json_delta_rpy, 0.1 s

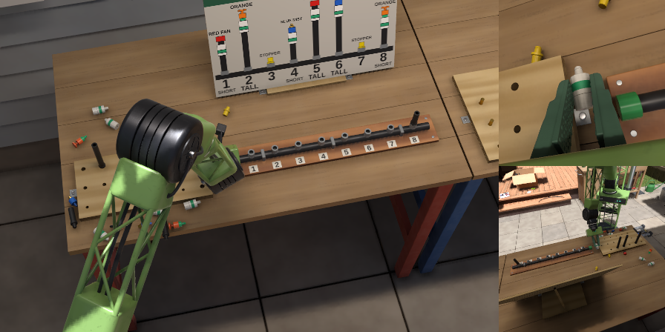R 919 118 51, 56 43 -71, 61 -79 0, 20. Base. Camera 64 -457 1736, 44 24 -87, 46 -89 -1

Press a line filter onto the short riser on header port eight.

{"arm": {"position": {"x": 7.7, "y": -9.8, "z": 5.5}, "rotation": {"roll": -1.8, "pitch": -0.8, "yaw": 2.5}, "grip": 0.00}}
